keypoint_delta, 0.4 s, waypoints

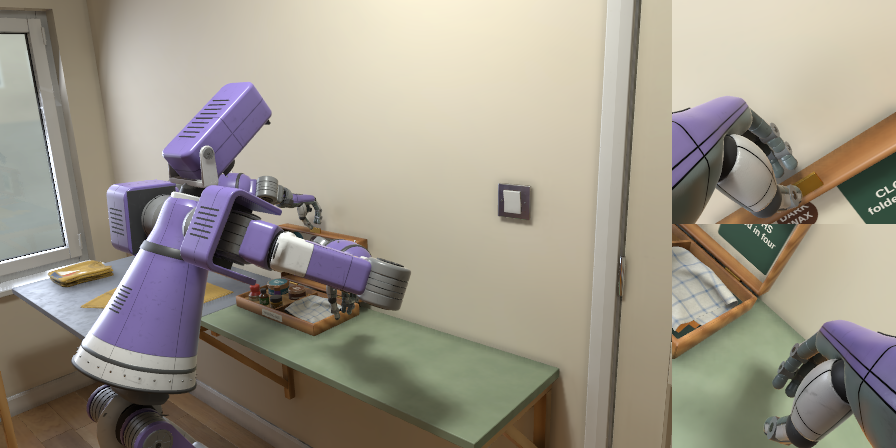R -21 609 1439, 0 100 0, 56 0 83, 28, tips 15 25 124, 24 68 125, 6 69 126, -10 40 66. L -102 454 1828, 26 93 27, -65 38 -66, 16, tips 15 -32 124, 24 -62 126, 6 -63 125, -10 -40 66. Base. Camera 730, -2 24 97, 100 6 0

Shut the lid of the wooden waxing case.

R501500501497500496502500503t500500500i500499500m500500500r500500500 L468528468517492518510490510t500499499i500501499m500501500r500500500 B500500500
